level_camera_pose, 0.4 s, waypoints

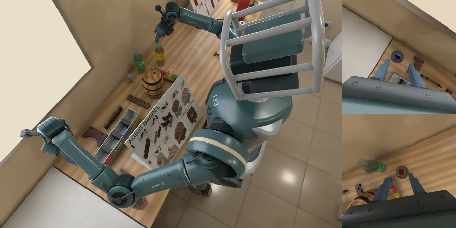R -80 731 889, -34 90 26, 62 1 78, 51. L -471 723 256, -40 91 7, 17 1 99, 50. Base. Camera 1766, -2 88 48, 100 3 0
R480683472466590526562501578051 L382681314460591507517501599050 B500500500

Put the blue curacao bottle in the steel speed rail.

R480684473466590526562501578051 L375696315459591507517500599050
